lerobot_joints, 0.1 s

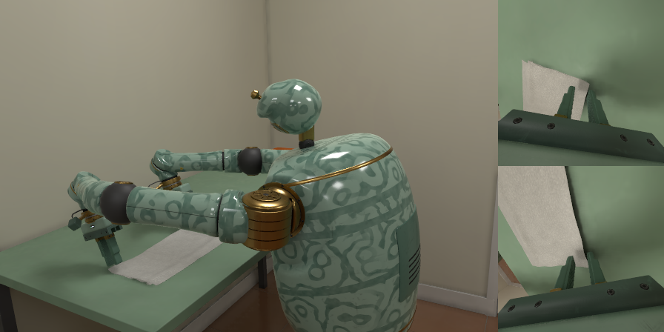R joints 102 2 -84 37 147 -139 -1, 607 -91 26, -34 -1 -94, 94 0 -34, 24. L joints 111 22 -106 52 157 -125 -17, 604 219 28, -35 -1 -94, 94 0 -35, 24. Torso joints 204. Base. Camera -308 953 548, 52 -82 -24, -85 -52 -5
{"right_j1.pos": 101.7, "right_j2.pos": 2.5, "right_j3.pos": -83.6, "right_j4.pos": 36.8, "right_j5.pos": 147.4, "right_j6.pos": -138.8, "right_j7.pos": -1.2, "right_grip.pos": 22, "left_j1.pos": 110.7, "left_j2.pos": 21.9, "left_j3.pos": -106.3, "left_j4.pos": 52.2, "left_j5.pos": 156.7, "left_j6.pos": -124.6, "left_j7.pos": -17.3, "left_grip.pos": 22, "t1.pos": 204.0, "forward.pos": 0.0, "left.pos": 0.0, "turn_left.pos": 0.0}

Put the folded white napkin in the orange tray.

{"right_j1.pos": 105.1, "right_j2.pos": -2.6, "right_j3.pos": -83.4, "right_j4.pos": 25.4, "right_j5.pos": 151.0, "right_j6.pos": -144.5, "right_j7.pos": -2.5, "right_grip.pos": 28, "left_j1.pos": 112.9, "left_j2.pos": 19.4, "left_j3.pos": -106.2, "left_j4.pos": 46.9, "left_j5.pos": 161.0, "left_j6.pos": -129.8, "left_j7.pos": -16.9, "left_grip.pos": 28, "t1.pos": 204.1, "forward.pos": 0.0, "left.pos": 0.2, "turn_left.pos": 0.0}
